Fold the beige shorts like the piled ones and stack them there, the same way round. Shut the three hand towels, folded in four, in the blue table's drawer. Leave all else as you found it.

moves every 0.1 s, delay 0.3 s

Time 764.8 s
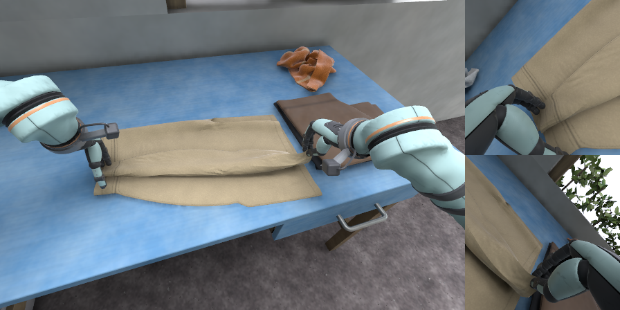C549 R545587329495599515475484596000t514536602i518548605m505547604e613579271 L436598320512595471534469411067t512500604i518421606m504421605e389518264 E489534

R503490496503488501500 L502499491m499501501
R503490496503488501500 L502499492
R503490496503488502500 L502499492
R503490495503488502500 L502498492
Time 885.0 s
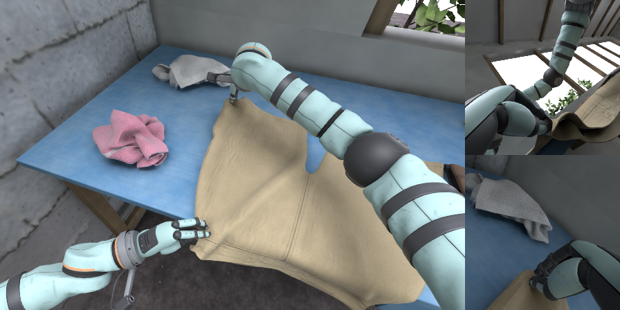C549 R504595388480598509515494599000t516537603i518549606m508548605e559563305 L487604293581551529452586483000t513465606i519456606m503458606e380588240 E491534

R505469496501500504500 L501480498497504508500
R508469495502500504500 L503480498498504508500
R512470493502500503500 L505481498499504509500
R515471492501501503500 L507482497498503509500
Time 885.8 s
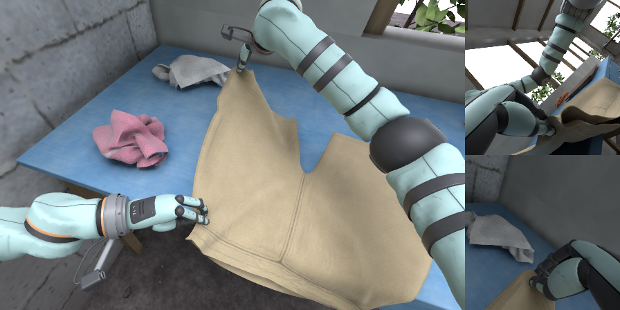C549 R509569385470594513515491598000t516537603i518549606m508548605e569556305 L489588292567573515429569485000t513465606i519456606m503458606e377553259 E491534

R521476490501500503500e519492496 L509485496498504508500
R520478490501501503500e518492495 L510485496499503508500
R521479489501501503500 L510486495499503508500
R522479489501500503500 L510486494499504508500
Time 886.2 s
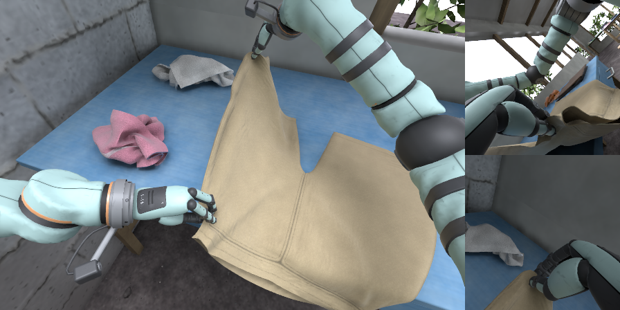C549 R518558381465592516516489598000t516537603i518549606m508548605e578553303 L492582290558581510420559488000t513465606i519456606m503459606e382536266 E491534

R523481489501500503500 L511487494499504508500
R524481488502501504500 L513487494499504508500
R526482488502501504500 L513487494500503508500
R527484487501500503500 L513488493500503508500
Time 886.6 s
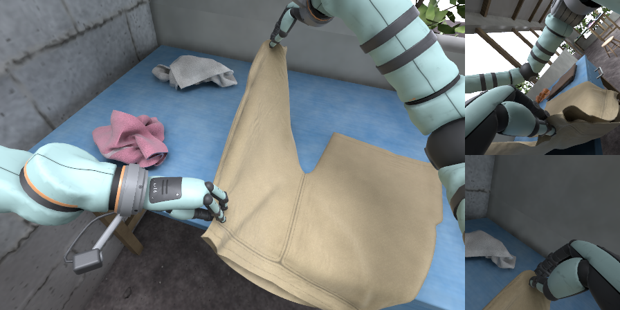C549 R527549377461590518517488598000t516537603i518549606m508548605e587551300 L496577288549587506413549491000t513465606i519456606m503459606e391519270 E491534

R527484486501500503500 L514489492499504508500
R527485487501500503500 L514489493499503507500
R521489490501500503500 L510491494500502506500
R513493493 L506494495500502504500
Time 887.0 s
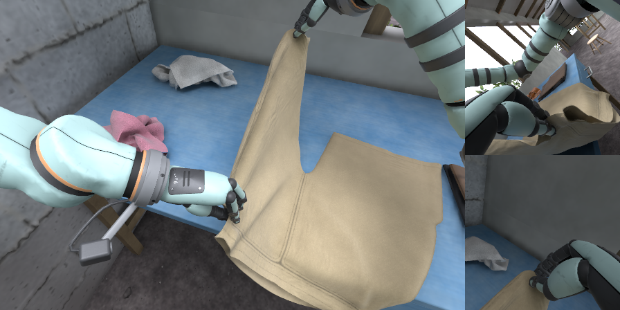C549 R538542371456588521519486597000t516537603i518549606m508548605e597550295 L501572286538592503408538496000t513465606i519456606m503459606e403503270 E491534

R506496496 L502497497
hold
hold
hold
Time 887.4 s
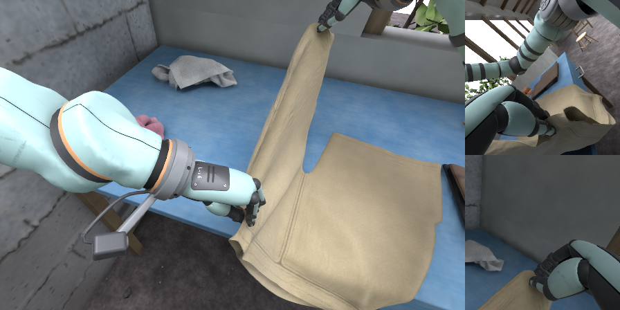C549 R545539368453586522519486597000t516537603i518549606m508548605e602549291 L505570284531595501405531499000t513465606i519456606m503459606e410496269 E491534

L500498498
hold
L499498498
hold
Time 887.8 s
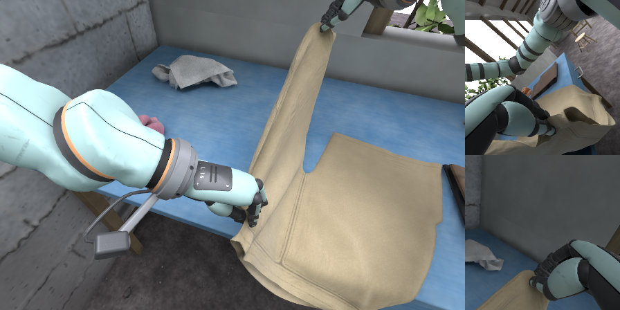C549 R546539368453586522519486597000t516537603i518549606m508548605e602549291 L505570284531595501405531499000t513465606i519456606m503459606e411496269 E491534

hold
L499498498
hold
hold
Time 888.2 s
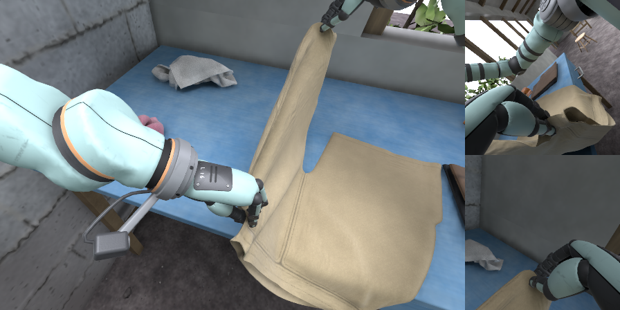C549 R546539368453586522519486597000t516537603i518549606m508548605e602549291 L505570284531595501405531499000t513465606i519456606m503459606e410496269 E491534

hold
hold
hold
B499498500
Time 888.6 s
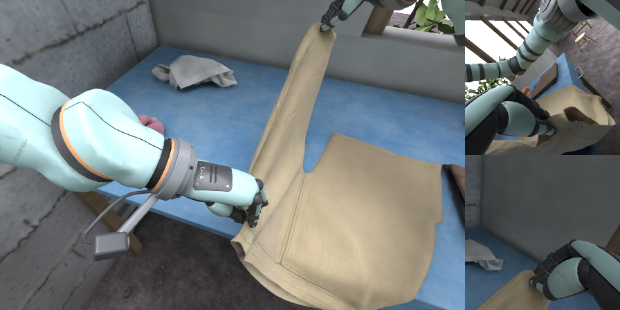C549 R546539368453586522519486597000t516537603i518549606m508548605e602549291 L505570284531595501405531499000t513465606i519456606m503459606e410496269 E491534

B493490500
B485478500
B479466500
B473458499
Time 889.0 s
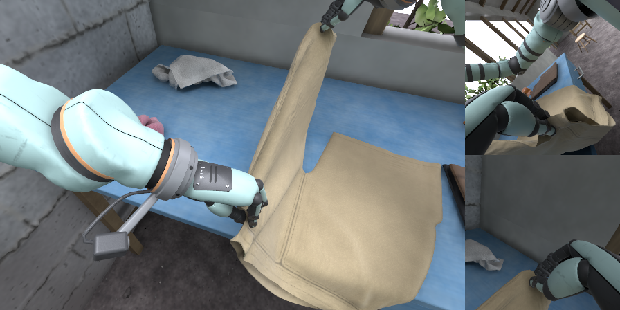C549 R546539368454586522519486597000t516537603i518549606m508548605e604549290 L506570284531595501405531499000t513465606i519456606m503459606e412496268 E491534

B470454499
B471454500
B474460500
B479469499
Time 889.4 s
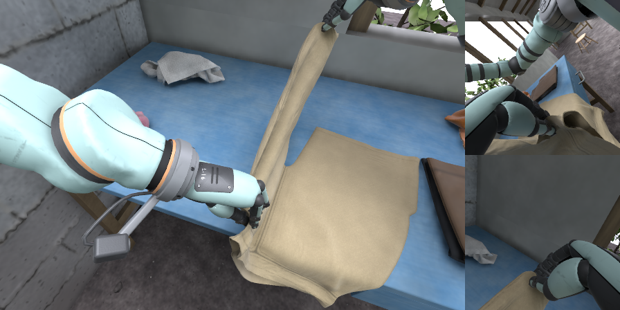C549 R546538367453586522519486597000t516537603i518549606m508548605e605549289 L506569283531595501405531499000t513465606i519456606m503459606e414496267 E491534

B487479499
hold
hold
hold
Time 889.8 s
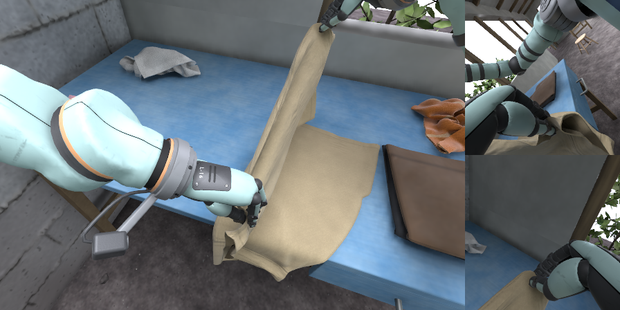C549 R545539368453586522519486597000t516537603i518549606m508548605e601549292 L505570284531595501405531499000t513465606i519456606m503459606e409496269 E491534

hold
hold
hold
hold
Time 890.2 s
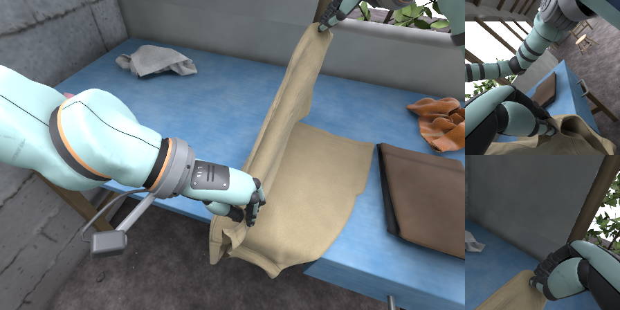C549 R546539368454586522519486597000t516537603i518549606m508548605e603549290 L505570284532595501405532499000t513465606i519456606m503459606e411496268 E491534

hold
hold
hold
R500498498
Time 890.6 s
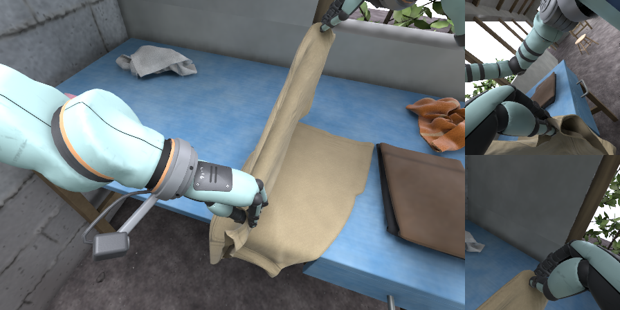C549 R546539368453586522519486597000t516537603i518549606m508548605e602549291 L505570284531595501405531499000t513465606i519456606m503459606e410496269 E491534

R499498498
R495498500 L497499499 B499499498
R490498502500499500500 L493499501500499500500 B498497495
R486498503500498500500 L489498501500498500500 B497496493
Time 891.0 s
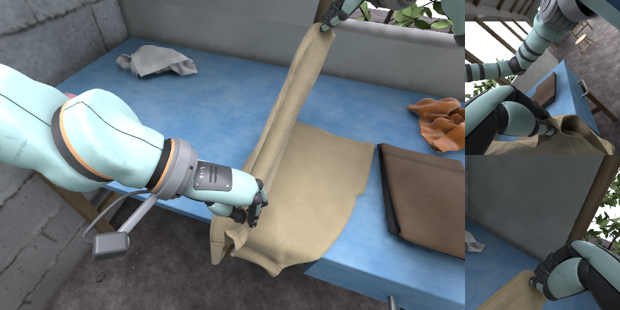C549 R546539368453586522519486597000t516537603i518549606m508548605e602549291 L505570284531595501405531499000t513465606i519456606m503459606e410496269 E491534

R481498505500498500500 L487498502500498500500 B496494490
R476497506500498500500 L484499503500497500500 B494493487
R472498507501497500500 L481499503500497501500 B493492484
R468498508501496500500 L478498503500497501500 B492490482
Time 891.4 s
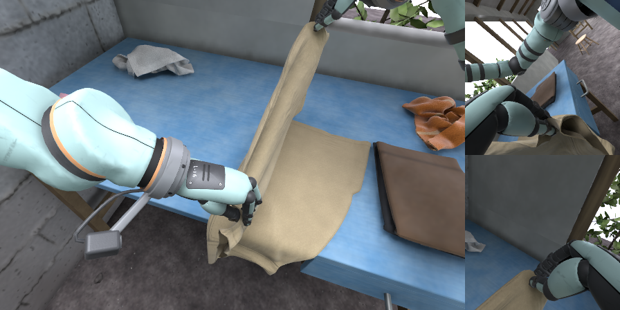C549 R541539369453586521517486598000t516537603i518549606m508548605e599549293 L502569285531595502405531497000t513465606i519456606m503459606e408496267 E491534

R464498508500496500500 L476498504500496500500 B492489481
R462498509500496500500 L475499504500495500500 B491489480
R460498509501496501500 L473499504500496501500 B491488479
R459497507501496501500 L472499503500496501500 B491488478
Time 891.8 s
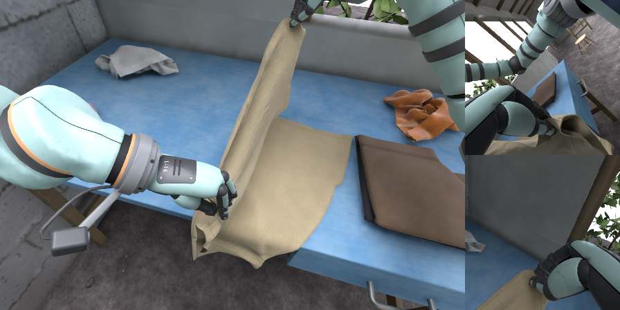C549 R528539374452586518512486598000t516537603i518549606m508548605e588548299 L493569287531595503405531492000t513465606i519456606m503459606e401496261 E491534

R459498507501496500500 L473499503500495500500 B490488478
R459498507501496500500 L473498502500495500500 B490488478
R460497505501496500500 L474498501500496501500 B491488479
R463498504501496500500 L475499501500496501500 B491489480
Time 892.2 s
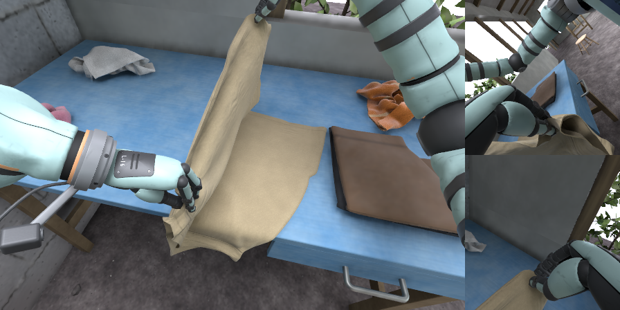C549 R510539378451586514506487599000t516537603i518549606m508548605e574546304 L481570290531595505406532486000t513465606i519456606m503459606e393496253 E491534

R466499504500497501500 L477499501500496501500 B492490481
R469498503501497501500 L479498500500497501500 B493491483
R473498502501497500500 L482498501500498501500 B494492486
R478498501501498500500 L485499500500498500500e492506492 B495493488
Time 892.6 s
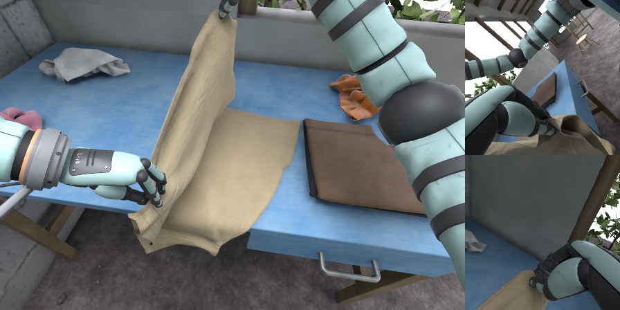C549 R492539382450586511499486599000t516537603i518549606m508548605e559542307 L470570291531595508407532480000t513465606i519456606m503459606e388496245 E491534

R483498500 L489499499500498500500e491509494 B496495490
R489498500500499500500 L493499499e494506496 B497496493
R494498499 L496498499500499501500e497503499
L499498499e499501501
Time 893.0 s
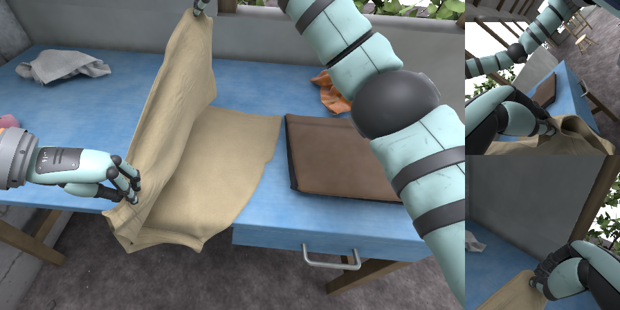C549 R482539383450586510495486599000t516537603i518548606m508548605e550540307 L463570292531595509408532477000t513465606i519456606m503459606e384497240 E491534

Le501500502
hold
hold
hold
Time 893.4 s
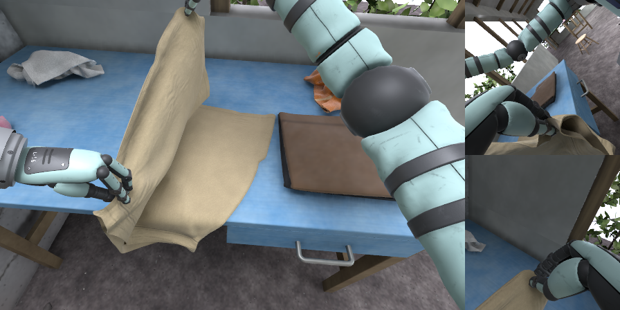C549 R479539383450586509494486599000t516537603i518548606m508548605e547539307 L460570292530595509408531475000t513465606i519456606m503459606e382499239 E491534

hold
hold
hold
hold
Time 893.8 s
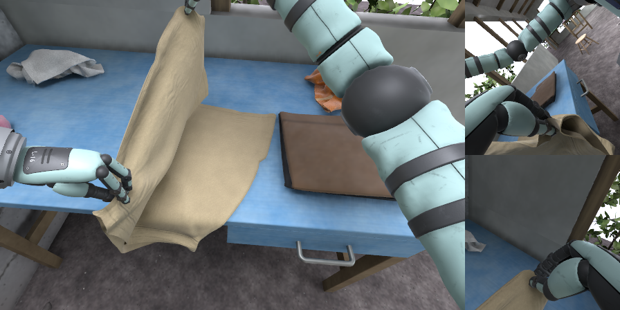C549 R479538383450586509494486599000t516537603i518548606m508548605e547539307 L461569292530595509408531475000t513465606i519456606m503459606e382499238 E491534

hold
hold
R510502496500500502500 L505501498500500501500
R520506495500500504500 L509505497499501502500
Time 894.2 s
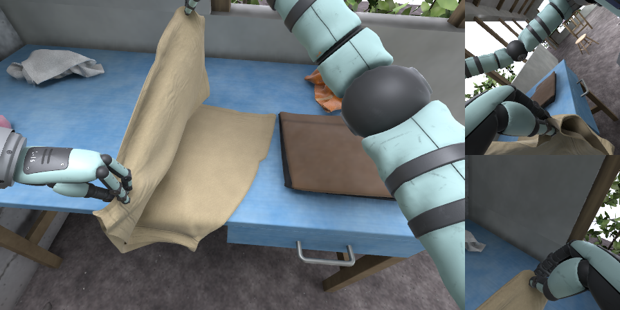C549 R479538383450586509494486599000t516537603i518548606m508548605e547539307 L461569292530595509408531475000t513465606i519456606m503459606e382499238 E491534

R530512495500501505500 L515508496499501504500e508500517
R537517494499501507500 L518511496499501505500e510500521
R538519493499500508500 L517513495498501505500e512499523
R536520493499500508500 L516512495498501505500
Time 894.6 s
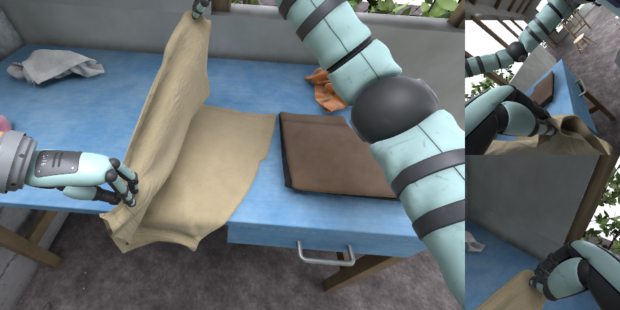C549 R486541382446584510496485599000t516537603i518548606m508548605e556545307 L464572291527596508407528476000t513465606i519456606m503459606e385498242 E491534

R534522493499501508500 L515512495499501504500
R532524494499501507500 L514513496499501504500
R529526495500501506500 L513514497498501505500
R527527495500501506500 L512514497498501505500
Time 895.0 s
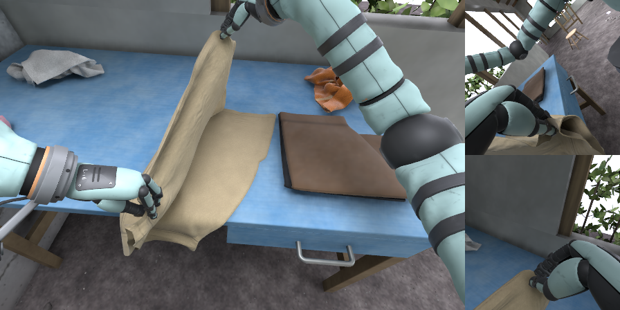C549 R500551379436576510499486599000t516537603i518548606m508548605e573559304 L471579289520598505405520477000t513465606i519456606m503459606e391497252 E491534

R526528495500501506500 L512514497499500505500
R525530494500502506500 L511513497499500505500
R524532494499502506500 L510513497499500505500
R522534495500502505500 L510514497499500505500
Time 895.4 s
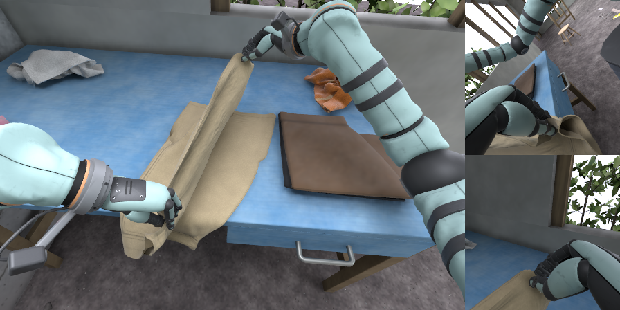C549 R512563377430570512502485599000t516537603i518548606m508548605e584570297 L476586288512599503403512478000t513465606i519456606m503459606e400495260 E491534

R520536496500502505500 L509515497499500505500
R517535496500502505500 L507514498499500505500
R512528496500501504500 L505510498499499504500
R507517497500501503500 L503506498
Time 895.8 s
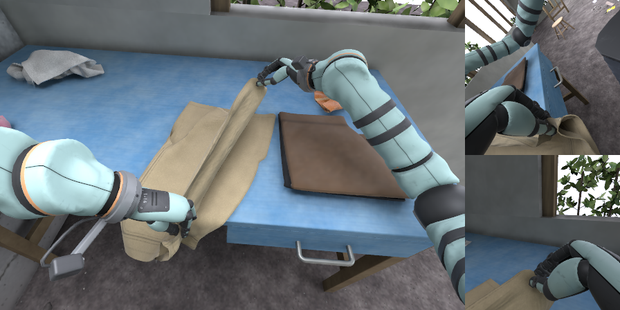C549 R522579375425564514506486599000t516537603i518548606m508548605e592581288 L480593288504600501403504478000t513465606i519456606m503459606e409495268 E491534

R503508498 L501502499500500501500
hold
hold
hold
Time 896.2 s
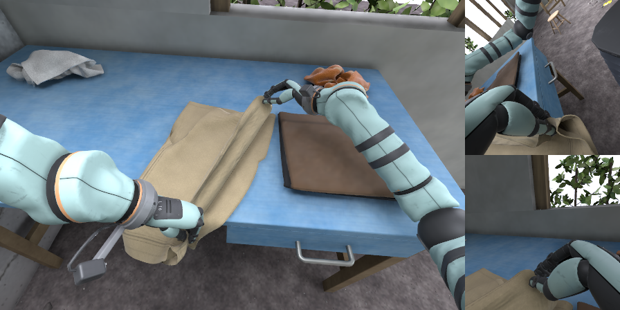C549 R525588374422561515509486599000t516537603i518548606m508548605e593587283 L482596287500600500403500477000t513465606i519456606m503459606e415495271 E491534

hold
hold
R499497499 L499499499
hold
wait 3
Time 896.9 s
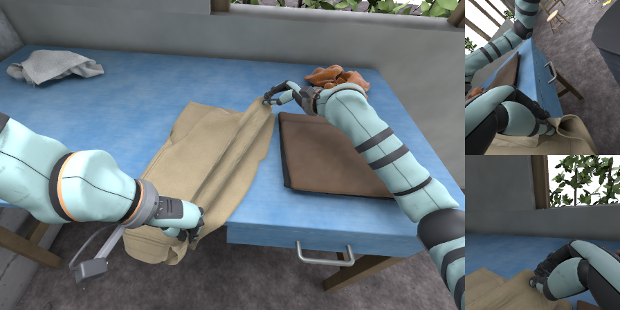C549 R525588374422561515509486599000t516537603i518548606m508548605e593587283 L482596288500600500403500477000t513465606i519456606m503459606e415495271 E491534

R495491499501499499500 L498495499501500499500
R491482500501499498500 L495491499
R485473501502499497500 L492486500501499498500
R481468501502498496500 L490483501501499497500
R479466501502498495500 L489483501501499496500
R478467502503498495500 L488483501501499496500
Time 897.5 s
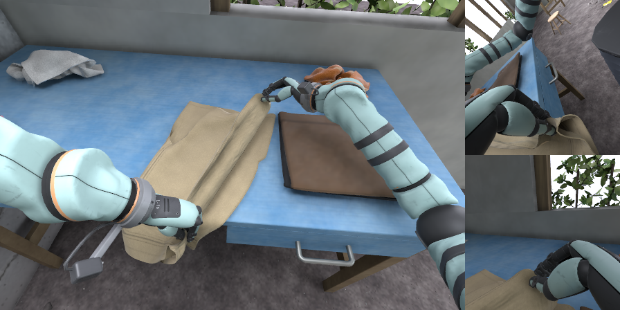C549 R523583375423562515507485599000t516537603i518548606m508548605e591584286 L480594288501600501403502477000t513465606i519456606m503459606e411494268 E491534

R477468502503498496500 L487483501501500497500
R477470502503498496500 L487484501501500497500
R476472502503498496500 L486484501501499497500
R475473502503498496500 L485485501501499497500
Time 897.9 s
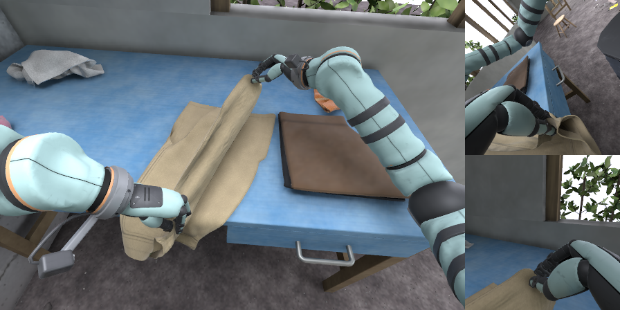C549 R514570376427567515503481598000t516537603i518548606m508548605e586575294 L476587289507600502403508476000t513465606i519456606m503459606e403493260 E491534

R475474501503498496500 L485485502501499496500
R475476502503498495500 L484486502501499496500
R473478502503498496500 L483487502500499497500
R473480502504498497500 L483487502500499498500e485506484
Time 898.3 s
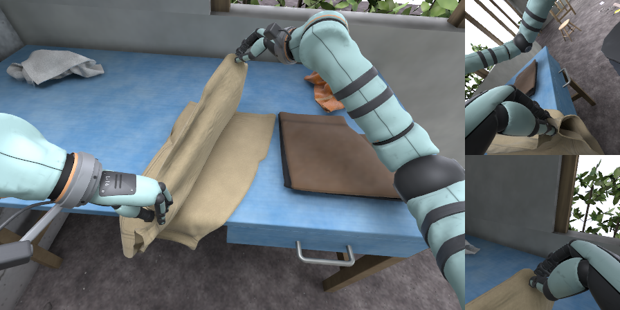C549 R503558378431571516498477597000t516537603i518548606m508548605e577567301 L470581290513599504404513475000t513465606i519456606m503459606e394493252 E491534

R473481501505499497500 L483487502501499498500e484508483
R472482501506499498500 L482487503501498498500e484509483
R470483501506498498500 L480487503501498499500e483512483
R469483502506499498500 L479487502501498499500e482515483
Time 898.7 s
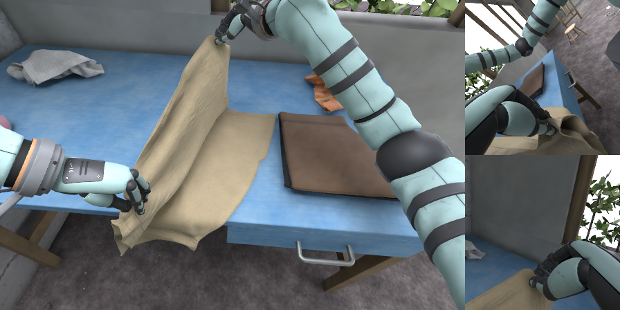C549 R491549380435574517493472596000t516537603i518548606m508548605e566560305 L462575291518598505405518474000t513465606i519456606m503459606e387495243 E491534

R469484502506499498500 L477488502500498498500e483516483
R468485501506499498500 L476489503500498498500e484517484
R467487502506499498500 L476489503500498499500e485520485
R467487502506498498500 L475489503501498499500e486521485
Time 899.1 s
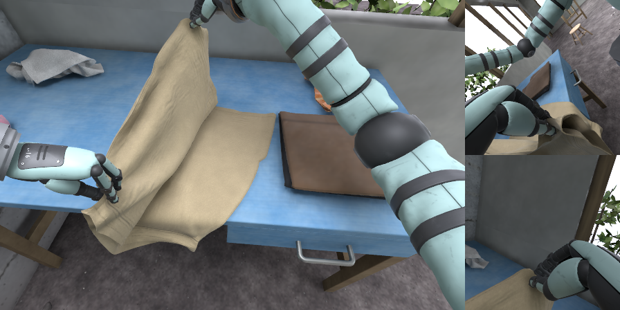C549 R477543382438575522490465593000t517537603i518548606m508548605e555553307 L453570294520598507407522471000t513465606i519456606m503459606e379501234 E491534

R466488502506499499500 L474490504501498499500e487522486
R467490501506499499500 L475490504500498499500e490519489
R475493501504499499500 L481493502500498499500
R484494500503500499500 L488495501
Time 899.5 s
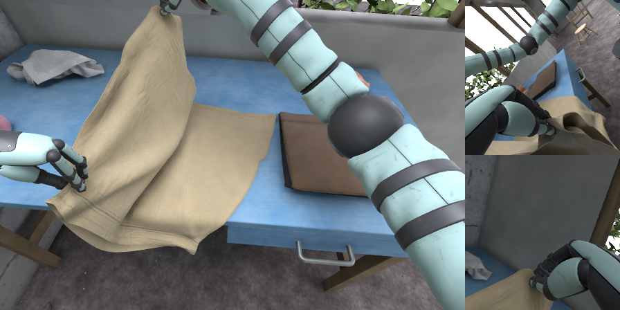C549 R462538384440575526486458590000t517537603i518548606m508547605e540546306 L442566296523597508408524469000t513465606i519456606m503459606e372511226 E491534

R494496499 L495496500
L500497498500500500500
hold
hold
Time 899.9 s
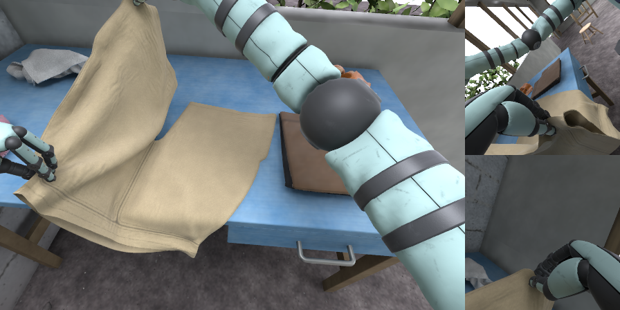C549 R452536385441575530484453587000t517537603i518548606m508547605e532541304 L434564297524597509409526467000t513465606i519456606m503459606e370515223 E491534

hold
hold
L502498499
R503498497
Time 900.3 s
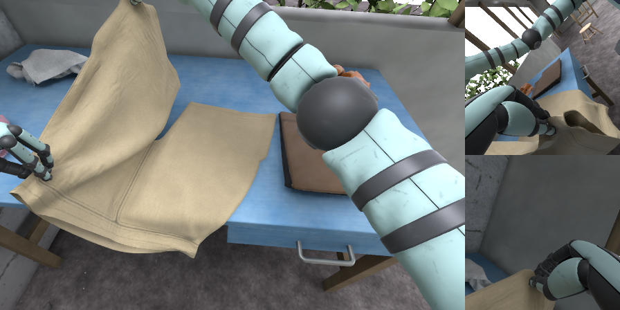C549 R452536385441575530485453587000t517537603i518548606m508547605e532541304 L434564297524597509409526467000t513465606i519456606m503459606e370515223 E491534

hold
hold
hold
R502498498
